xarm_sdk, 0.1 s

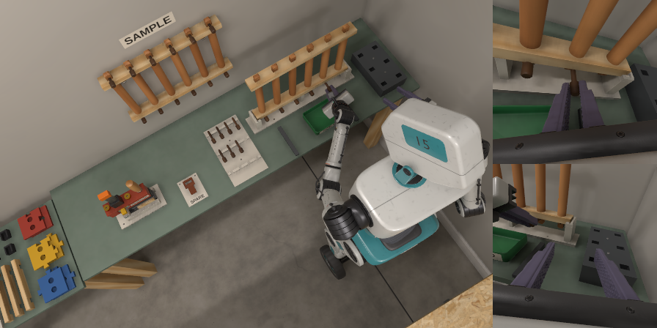R 421 -297 134, 95 17 -26, 17 -98 0, 70. L 608 -113 78, 76 -29 -58, 0 -89 46, 16. Base. Camera -54 480 1631, 33 -6 -94, -48 -87 -12
right.set_servo_cartesian([421.1, -297.0, 134.3, -179.8, -74.9, 9.7])
right.set_gripper_position(462)
left.set_servo_cartesian([608.2, -112.8, 77.7, 141.5, -42.5, 28.5])
left.set_gripper_position(108)
base.move(0.0, 0.0, 0.0)

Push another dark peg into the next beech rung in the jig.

left.set_servo_cartesian([621.4, -112.8, 77.7, 141.4, -42.6, 28.6])
left.set_gripper_position(2)
